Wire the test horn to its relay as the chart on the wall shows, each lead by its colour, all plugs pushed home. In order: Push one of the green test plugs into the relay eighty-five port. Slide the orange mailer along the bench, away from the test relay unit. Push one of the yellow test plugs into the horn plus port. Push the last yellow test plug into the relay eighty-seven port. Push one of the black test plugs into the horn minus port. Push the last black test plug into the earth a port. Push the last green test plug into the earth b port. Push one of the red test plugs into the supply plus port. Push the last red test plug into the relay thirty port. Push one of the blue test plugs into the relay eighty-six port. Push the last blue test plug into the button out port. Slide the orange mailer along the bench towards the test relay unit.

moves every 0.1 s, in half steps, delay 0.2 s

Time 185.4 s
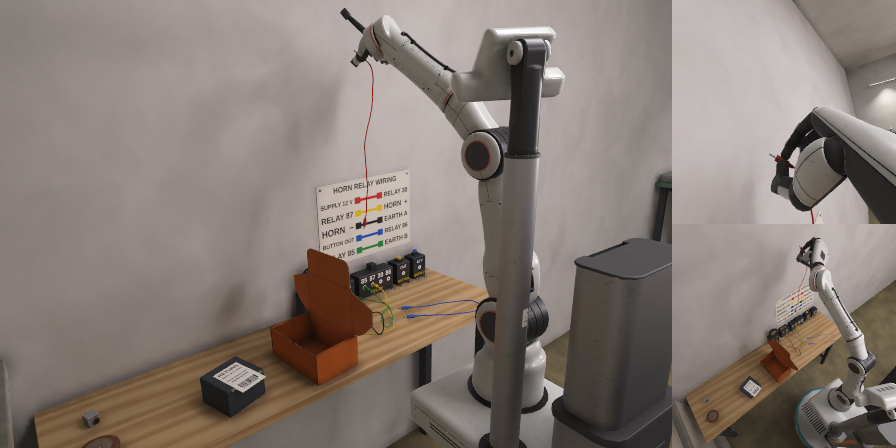C515 R524475626459544580562449559000t526553654i526578656m509564589r486562579l469559572e580530487

R559590558491516492500
R554586554491514492500
R549578547491512494500
R546572540493512495500
R541564535495510495500
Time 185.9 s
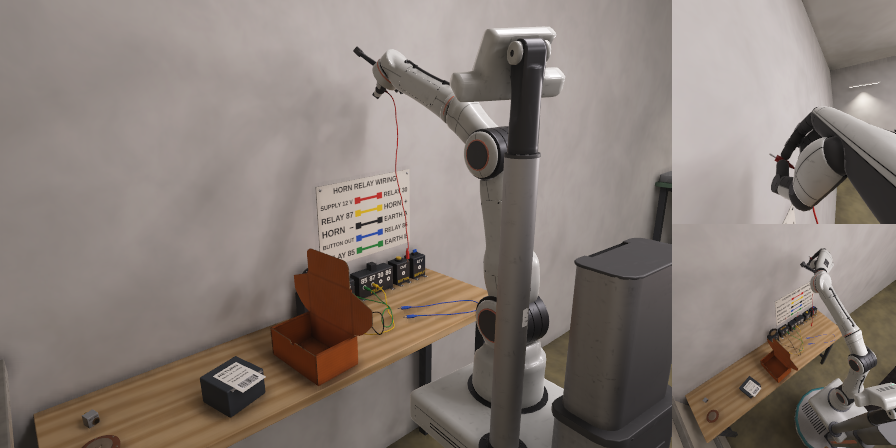C515 R541500643474553580567450555000t526553654i526578656m509564589r486562579l469559572e581531489

R535556532495508495500
R532548528494506497500
R529542523496506497500
R523534518496506497500
R518526513498504498500
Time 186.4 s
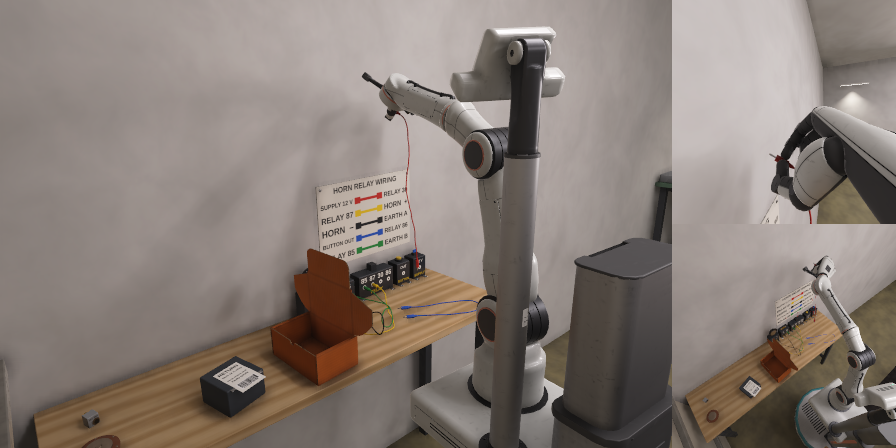C515 R552518653482559579569450553000t526553654i526578656m509564589r486562579l469559572e581531493

R515520509498502498500
R511514506498502498500
R508506501
hold
Rt502526483i505476484
